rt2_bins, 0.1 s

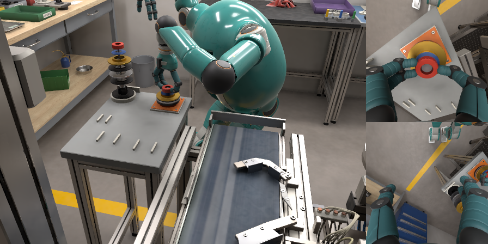R 317 -193 272, 0 0 -100, 0 100 0, 126, tips 0 -75 146, 12 74 147, -12 74 147. L 376 129 66, 0 0 -100, -23 97 0, 34, tips 0 27 129, 12 -24 131, -12 -24 131. Base. Camera 831 1094 597, -40 -74 -53, -88 47 0

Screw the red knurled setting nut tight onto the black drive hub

0 128 128 128 128 128 128 0 128 128 128 128 128 128 128 128 128 128 128 128 128 128 128 216 128 131 130 128 126 128 128 126 129 128 128 128
